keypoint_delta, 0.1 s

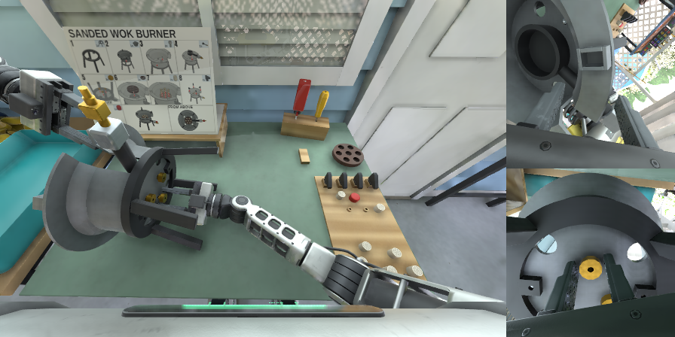R -240 412 219, -99 -14 9, -13 32 -94, 32. L -331 232 283, 84 46 -28, 53 -77 34, 63. Base. Head 0 52. Camera 497, 0 79 62, 100 0 0

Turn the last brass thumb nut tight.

R501500500502479486498522514 L500500500 B500500500 E501499
